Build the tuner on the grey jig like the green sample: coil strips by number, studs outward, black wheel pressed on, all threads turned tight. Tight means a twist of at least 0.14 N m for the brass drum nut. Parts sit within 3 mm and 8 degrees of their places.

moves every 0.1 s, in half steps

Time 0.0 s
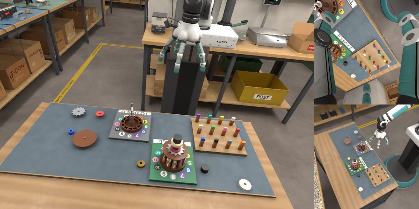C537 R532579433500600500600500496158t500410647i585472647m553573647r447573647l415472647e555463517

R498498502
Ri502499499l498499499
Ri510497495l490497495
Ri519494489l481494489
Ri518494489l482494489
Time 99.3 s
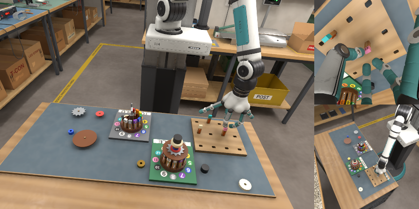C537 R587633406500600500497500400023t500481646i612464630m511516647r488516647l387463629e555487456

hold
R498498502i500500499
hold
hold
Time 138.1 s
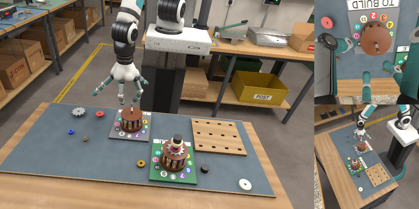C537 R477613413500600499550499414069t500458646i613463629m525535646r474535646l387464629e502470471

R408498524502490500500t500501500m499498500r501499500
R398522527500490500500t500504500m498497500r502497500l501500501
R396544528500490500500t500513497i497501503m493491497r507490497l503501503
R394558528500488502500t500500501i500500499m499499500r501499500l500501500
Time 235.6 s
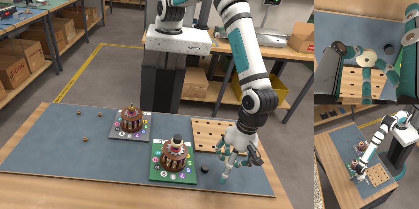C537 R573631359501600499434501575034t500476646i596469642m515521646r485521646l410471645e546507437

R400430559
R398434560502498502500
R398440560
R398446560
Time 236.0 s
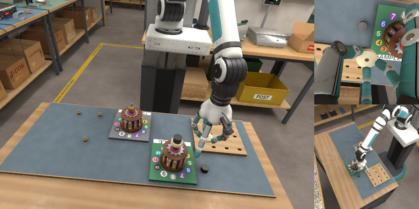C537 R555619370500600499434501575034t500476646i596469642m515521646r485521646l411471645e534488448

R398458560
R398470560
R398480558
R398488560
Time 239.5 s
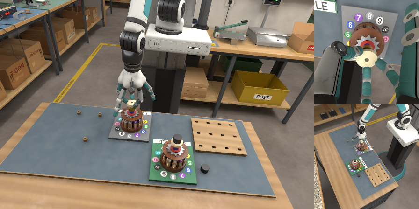C537 R484619412500600500434500575034t500476646i596469642m515521647r485521646l411471645e503473466

R498508502
R498508502
R500508502
R500510502
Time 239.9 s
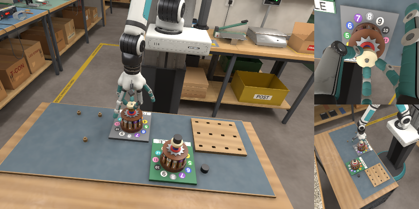C537 R484622412500600500434500575034t500476646i596469642m515521647r485521646l411471645e502474464

R500510502t500509496m493493496r506492496
R498506502t500504498m497497498r503497498
R498502502t500499500m500501500r500501500
hold
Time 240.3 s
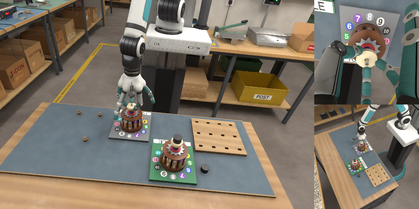C537 R484624412500600500434500575037t500475646i596469642m516522647r484522646l411471645e502475463

R500500502m501501500r500501500
Rt500499500r500501500
Rt500498500m501502500r499502500
Rt500493500i504499497m504505500r496505500l494498497
R498496502t500499500i517495487m500499500r500499500l476492484
R498484502t500504499i515495488m497496499r502496499l478493485
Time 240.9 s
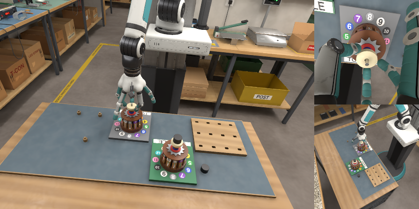C537 R484624412500600500434500575045t500470646i598468641m518525647r482525646l408470644e502475463

R500470502t500501500i512496490m499499500r500499500l484495487
R504458500t500501500m499498500r501498500
R511454495t500503499i501500499m498497499r502497499l499499499
R528458483500502500500t500500501i501499499m499499500r500499500l498499499
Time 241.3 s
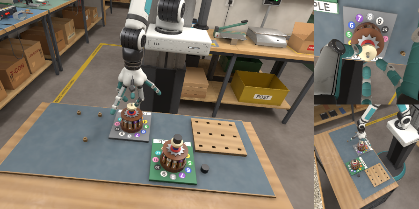C537 R485616411500600500434500575038t500473646i612464630m516522646r484522646l388464629e504471468

R547464469t500501499m499498499r501499499
R569472454500504500500t500499501m501501501r500500501
R584478444r500500501
R592486441500504498500t500499501
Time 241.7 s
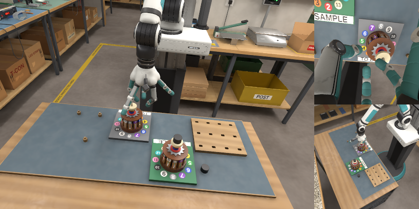C537 R499610402499600500436500576037t500474646i613463629m516521647r484522647l388463630e511470468

R594492439500504498500
R596498437500504498500
R596502437
R594510437498504500500
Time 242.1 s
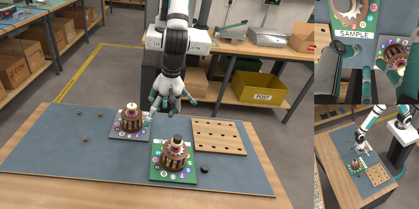C537 R517609389500600500438500578037t500473647i613463629m516522647r484522647l388463630e519475460

R594516437498504500500
R594526437500504498500
R594534437500504498500
R592548439498504498500
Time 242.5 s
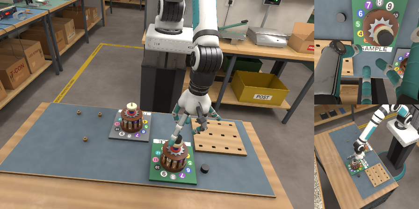C537 R540615374499600501440499580037t500473647i613463629m516522647r484522647l388463630e529485449

R588560442
R573574452498502498500
R556584462
R534584478498502498500
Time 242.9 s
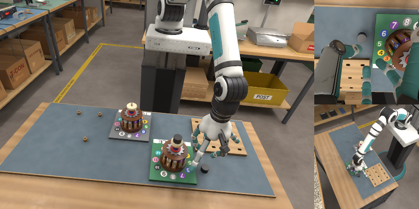C537 R557631362499600501442499581037t500473647i613463629m516522647r484522647l388463630e538502438

R515574490
R502556498
R498540502
R496522502
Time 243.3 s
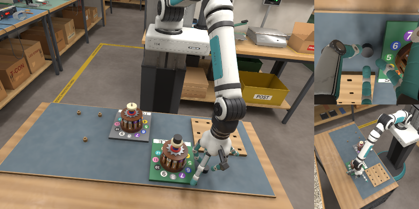C537 R559643361500600500442500582037t500473647i613463629m516522647r484522647l388463630e540511433

hold
hold
hold
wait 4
R496500502
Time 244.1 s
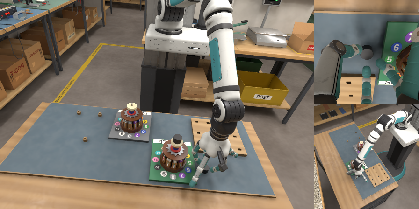C537 R559645361500600500442500582037t500473647i613463629m516522647r484522647l388463630e540512433

R496504504
R496506504
R498508502
R498508500
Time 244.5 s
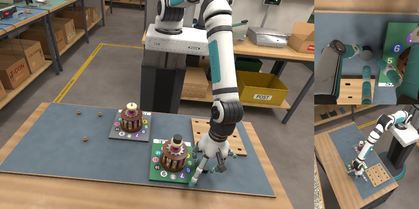C537 R558647361500600500442500582037t500473647i613463629m516522647r484522647l388463630e540513433

R498508502
R498506502
R498508502
R498508502
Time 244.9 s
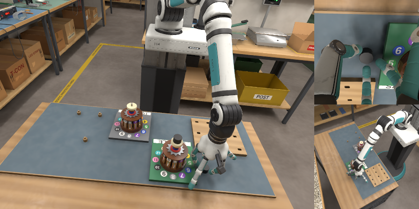C537 R558649361500600500442500582037t500473647i613463629m516522647r484522647l388463630e540514432

R498508502
R498506502t500503500m497497500r502497500
R498504502t500505500m496495500r503496500
Rt500505500r503495500
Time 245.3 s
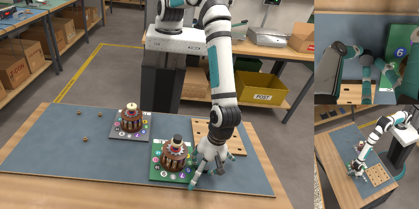C537 R558651361500600500442500582030t500477647i613463629m514519647r486519647l388463630e540516431

Rt500505500m496495500r503495500
Rt500505500m496495500r504495500
R498498502t500501499m499498499r501498499
Rt500508495i498501502m495493495r505493495l501500501
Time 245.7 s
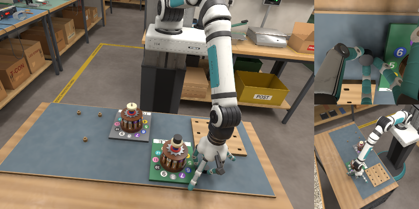C537 R558651361500600500442500582026t500478647i613463629m512516648r487517648l388463630e540516431

Rt500515491i495502504m492488491r509488491l504501503
Rt500520489i494502505m489486490r511486490l507502506
Ri494502505m490487491
Ri494502505l506502505
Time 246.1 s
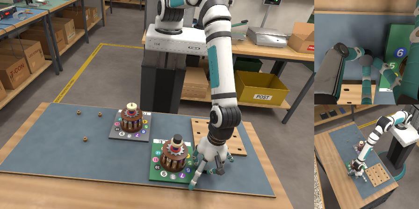C537 R558651361500600500442500582023t500480646i606465635m511515646r488516646l394465635e540516431

Ri494502505l506502505
Ri494502504l506502505
R498484502i494502504r509486491l505502504
R498462502i494502504l502501501
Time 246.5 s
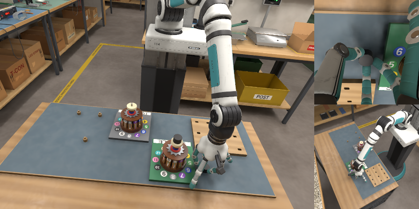C537 R558649361500600499442500582023t500480646i599467640m511515646r488516646l400467640e540515432

R496434504i494502504
R493414507i494502503
R479404514500498500500
R459402527502496500500
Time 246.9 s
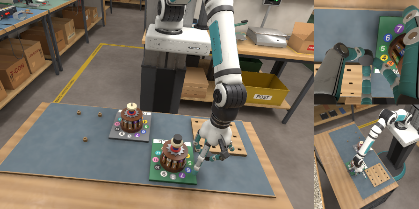C537 R556631363500600499441501581023t500480646i592470644m511515646r488516646l405469643e538503437

R438410541502494500500i496502502l496499497
R420424555502492500500
R408440563500492500500
R403454565500492502500
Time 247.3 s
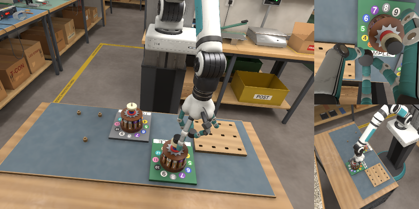C537 R539616374501600499437501578023t500480646i589471645m511515646r488516646l405469643e529486448

R401466567502490502500
R403476567502490500500
R403484567502492500500
R401488567502492502500
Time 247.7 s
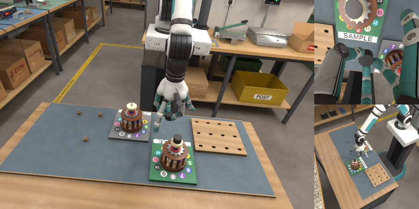C537 R518611389501600500432501573023t500480646i589471645m511515646r488516646l405469643e520476459

R401494567500490502500
R403498567500490500500
R403502565500490500500
R405504565500490502500
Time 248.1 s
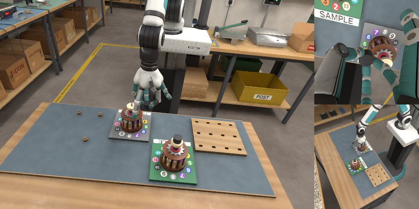C537 R497611403501600499427501568023t500480646i589471645m511515646r488516646l405469643e511471467

R414508558500492502500
R431510548502494502500
R451510534
R474512519500498502500
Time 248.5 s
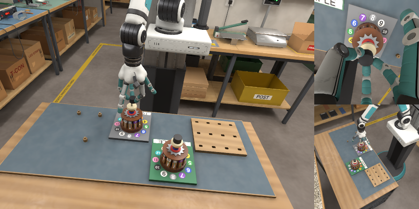C537 R484614411500600500424500565023t500480646i589471645m511515646r488516646l405469643e505470470

R489510509
hold
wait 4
R500500502
hold
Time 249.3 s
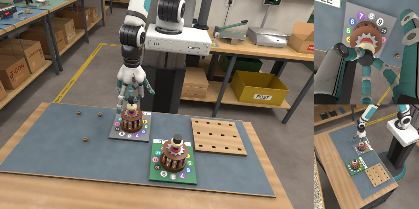C537 R483615412500600500424500565023t500480646i589471645m511515646r488516646l405469643e504471470

hold
R500498502
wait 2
R500500504
R500502504
R498504502
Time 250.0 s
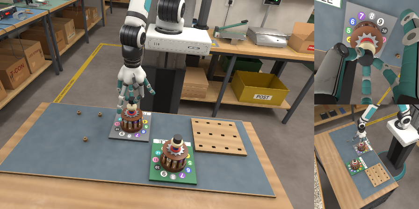C537 R484615412500600500424500565023t500480646i589471645m511515646r488516646l405469643e504471469

R498506502
R498506502
R500506502
R500506502
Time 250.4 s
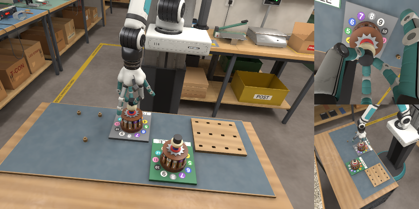C537 R484617412500600500424500565023t500480646i589471645m511515646r488516646l405469643e504471468

R500508502
R498506502
R498504502
hold
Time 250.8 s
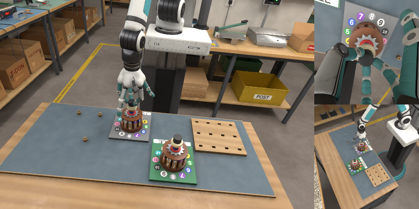C537 R483619412500600500424500565023t500480646i589471645m511515646r488516646l405469643e503472467

hold
R500498502
hold
Rt500522486m489485489r511484489
R500502502t500525483m487482487r513481487
R500506502t500526483m486482487
R500508502r513480486
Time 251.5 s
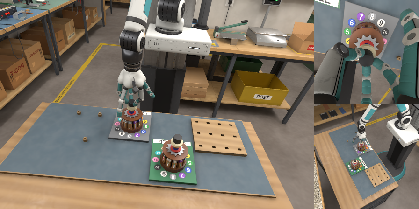C537 R484619412500600500424500565022t500481645i589471645m511515646r488516646l405469643e503472467

R500510504m486481486
R498512504
R498514504
R500518502
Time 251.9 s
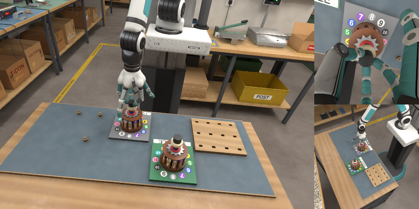C537 R483620412500600499424500565022t500481645i589471645m511515646r488516646l405469643e503473466

R500518504
R500520504t500524485r515481486
hold
hold
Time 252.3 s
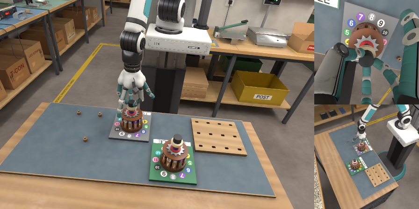C537 R483620412499600499424500565022t500481645i589471645m511516646r488516646l405469643e503473466

R498500500
R498500502
hold
R500502502
hold
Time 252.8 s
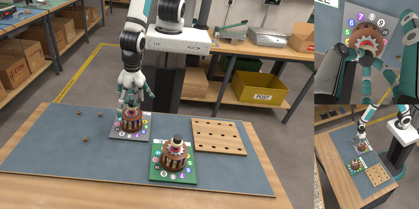C537 R483619412500600500424500565022t500481645i589471645m511516646r488516646l405469643e503473466

hold
R500502504
hold
R500500504
hold
R500498504
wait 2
Rt500519489m489485490r511485490l496499497
R500500502t500507497m496495497r504495497l499499499
Rt500499500m500501500r500501500l499500500
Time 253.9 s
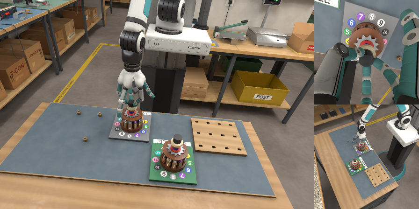C537 R483619412500600500424500565024t500480646i589471645m512516647r488517646l407470644e503472466

hold
Rm500500499r499500500
Rt500500499m500500499r499500499
R500496502t500497500i504499498m502503500r498503500l496499498
R498490504t500492500i511496494m505507500r495506500l492497495
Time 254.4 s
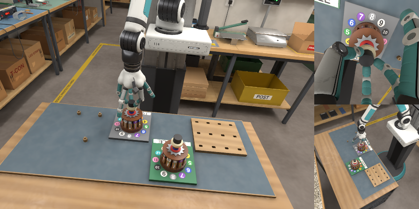C537 R484619412500600500424500565027t500478646i589471645m513518646r487518646l405470643e503472467

R498478502t500488500i513496492m507510500r494509500l488496491
R500466502t500488500i513496492m507510500r493509500l492497494
R503450508t500493500i512496491l493498495
R504436518i510496492l494498494
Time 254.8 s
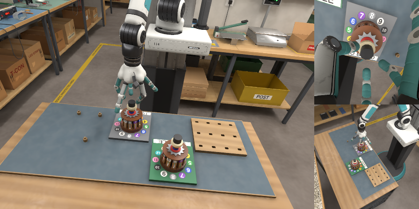C537 R484612413500600500424500565053t500465646i605466636m520528646r480527646l393466635e505469472

R510428535t500499501i508497493m501501500l496498496
R518430554t500500501l494498494
R521438564l493498494
R521448562l493498494
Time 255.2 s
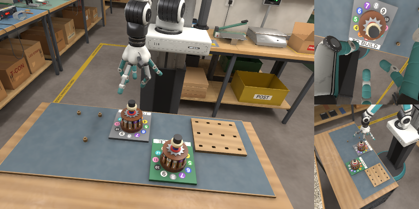C537 R487598422499600499424500565055t500464647i612464630m521529646r479529646l391465633e511462489

R515460545l496499496
R507472523l498499498
R501486508
R498496502
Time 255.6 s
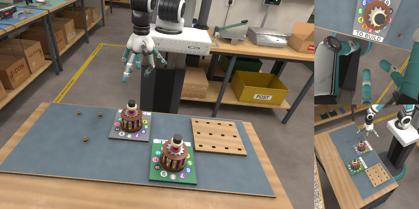C537 R490592429499600499424500565055t500464647i612463629m521529646r479529646l387463629e515459499

hold
hold
hold
hold
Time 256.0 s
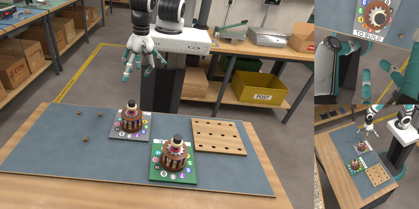C537 R489592429500600500424500565055t500464647i612463629m521529646r479529646l387463629e515459499

hold
hold
hold
hold
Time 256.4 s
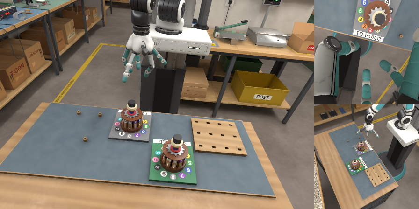C537 R489592429500600500424500565055t500464647i612463629m521529646r479529646l387463629e515459499

done
